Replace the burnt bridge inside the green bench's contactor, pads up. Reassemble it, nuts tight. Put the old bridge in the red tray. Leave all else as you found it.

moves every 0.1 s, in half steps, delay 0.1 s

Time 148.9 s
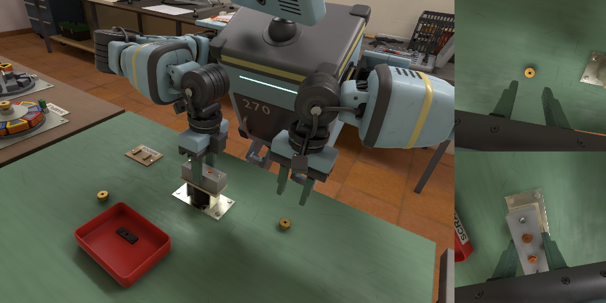C535 R491610374500600499554501584036e431557426 L535604355499600500418499557039e611546338

R499500506
R501502504500502500500
R501504504500494500500
R502506502500486500500
R498506502500488500500
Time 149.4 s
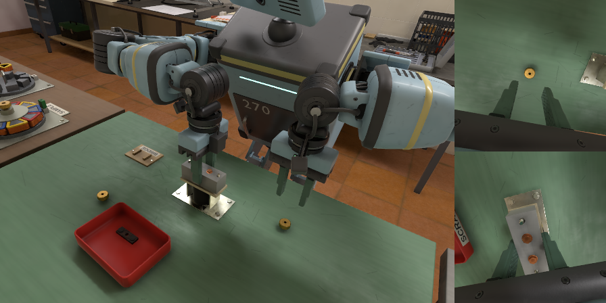C535 R491610374500600499553501585036e431557426 L535604355499600500418499557039e611546338

R495506507
R495506509
R494506511500492500500
R497506510500494500500
R499506506502498500500
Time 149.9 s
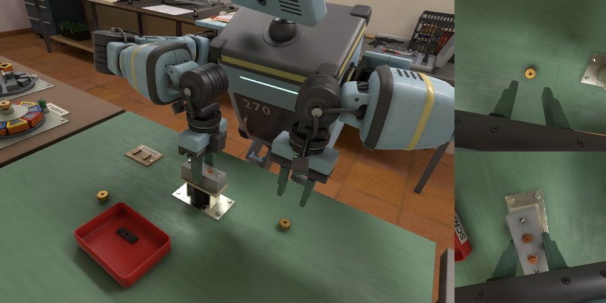C535 R491610374501600499552501586036e430557426 L535605355499600500418499557039e611546338

R499508504502504500500
R500506502502508500500
R500504498502510500500
R502502498
R503502496
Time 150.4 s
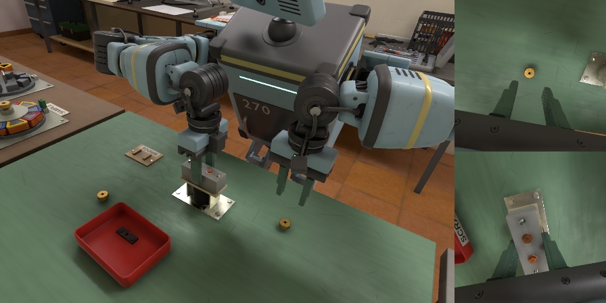C535 R491610374501600499555500584036e431557426 L535604355499600500418499557039e611546339

R502502498502498498500
R500504498502496498500
R500506500502498500500
R502506502
R501506504
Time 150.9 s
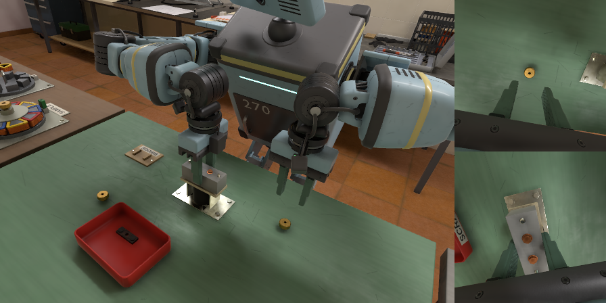C535 R491610374501600499554500584036e431558426 L535604355499600500418499557039e611546339

R503506505
R503506505
R505504505
R507506505
hold
R511506506
R513504506
R514504504
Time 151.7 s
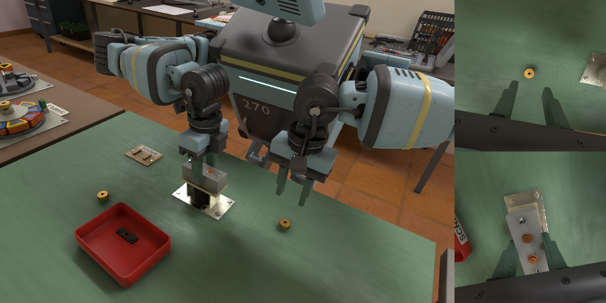C535 R491610374501600499554500584036e431557425 L535604355499600500418499557039e611546338

R512504504
R508500501
R504498501
R500498500
R498502500
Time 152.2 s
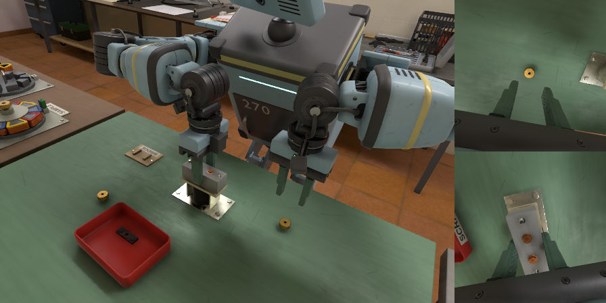C535 R491610374501600500554500584036e431558425 L535604355499600500418499557039e611546339

R498504500
R498506500
R498508500
R498506500
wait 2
R498506502500502500500
R500506500
R501506496
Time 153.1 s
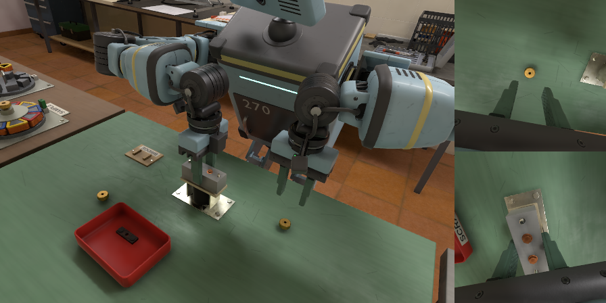C535 R491610374501600499554500584036e431558426 L535604355499600500418499557039e611546338

hold
R499506496
R499504494
hold
R499506490
R497506490
R496504487
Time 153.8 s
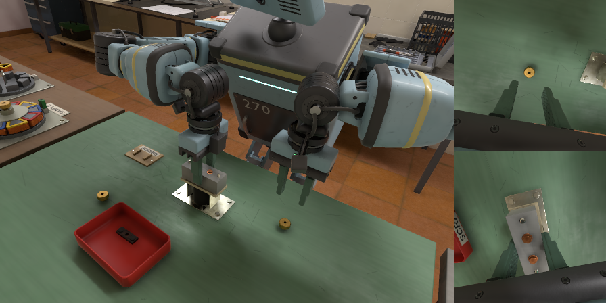C535 R491610374501600500554500584036e431558425 L535604355499600500418499557039e611546339

R495502491500500500500
R495500495
R496498499
R498500502
R499502504500502500500
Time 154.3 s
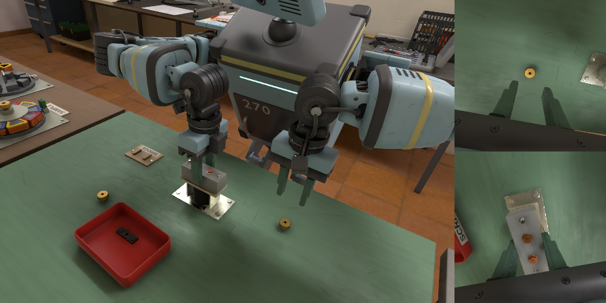C535 R491610374501600500554500584036e431558426 L535604355499600500418499557039e611546338

R499504504500504500500
hold
R500506502
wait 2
R500506500
hold
R498504502
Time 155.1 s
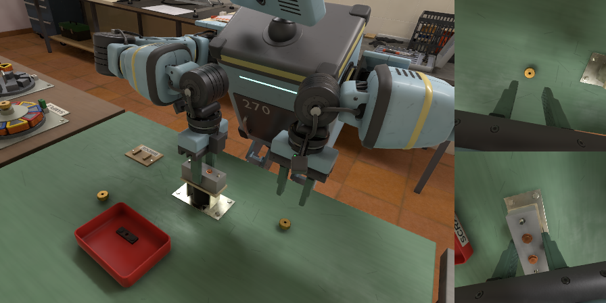C535 R491610374501600499555500583036e431558426 L535604355499600500418499557039e611546339

R496504501502498498500
R496506501
R494506503500500500500
R492506503
R489506505
R487506506
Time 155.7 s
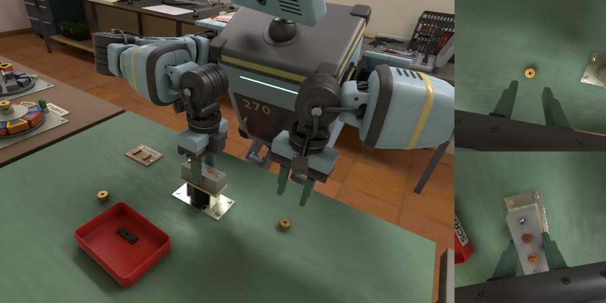C535 R491610374501600500555500584036e431558426 L535604355499600500418499557039e611546339

hold
R489502505
R494500503502502500500
R496498499502504500500
R500502498500504500500
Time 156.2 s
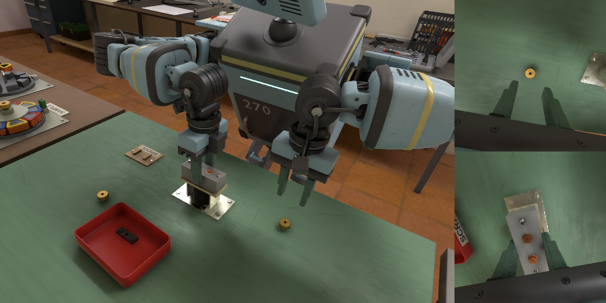C535 R491610374501600500555500584036e431558426 L535604355499600500418499557039e611546338

R500504498
R500506498500500500500
R500506498502496500500
hold
hold
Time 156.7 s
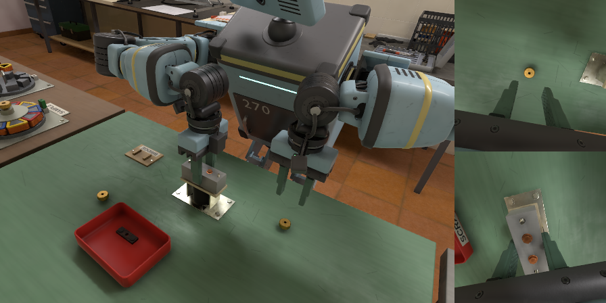C535 R491610374501600500554500584036e431558425 L535604355499600500418499557039e611546338

hold
R500506502
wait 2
R499506504
R499504506
R499506506
R499506506
hold
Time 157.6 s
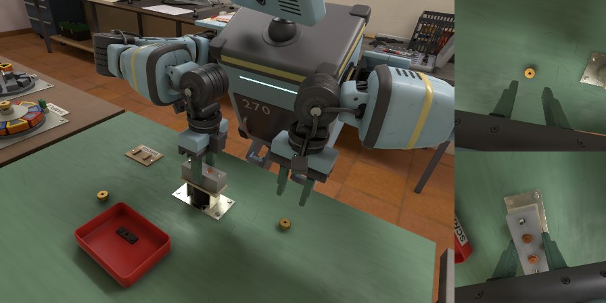C535 R491610375501600499554500584036e431558426 L535604355499600500418499557039e611546338

R501506508
R503506510
R502506512
R504506513
R505506511502500500500
R503506506
R502506502
R500506498
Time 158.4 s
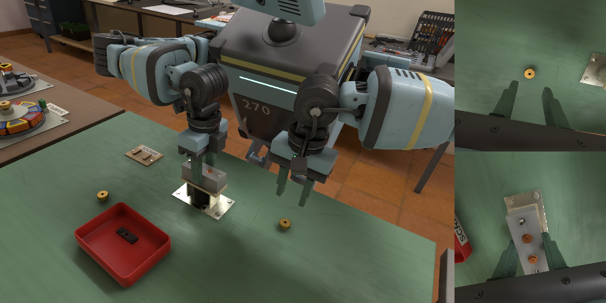C535 R491610375501600499554500584036e431559426 L535604355499600500418499557039e611546339

R501506496
R499506496
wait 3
R500504500
hold
R502506500
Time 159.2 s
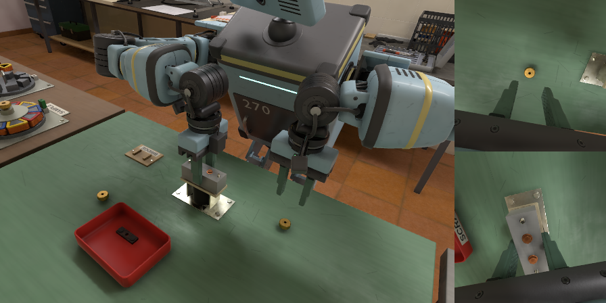C535 R491610374501600499554500584036e431559426 L535604355499600500418499557039e611546338

R504506499
R506506501
R508506501
R510506499
R512504498
R515504496
R512506498
